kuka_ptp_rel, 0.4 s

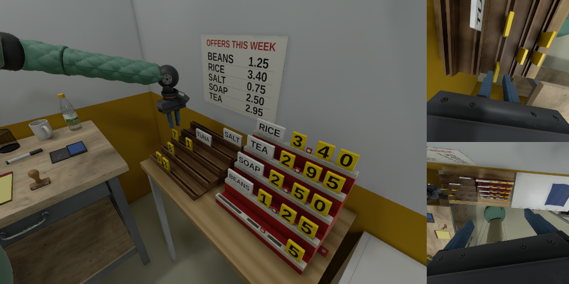R joints 136 49 -108 108 -57 98 -123, 654 -228 679, 0 0 -100, 0 -100 0, 110. L joints 72 52 -90 101 76 -78 -57, 765 297 95, 0 0 -100, -95 30 0, 22. Torso joints 890. Camera 199 -256 474, 72 45 -53, 51 -86 -3

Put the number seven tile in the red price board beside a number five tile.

R: PTP_REL {A1 -0.01, A2 0.01, A3 -0.01, A4 0.06, A5 -0.02, A6 -0.03, A7 0.03}
L: PTP_REL {A1 -0.26, A2 0.12, A3 -0.47, A4 -0.99, A5 -0.06, A6 0.90, A7 -0.94}
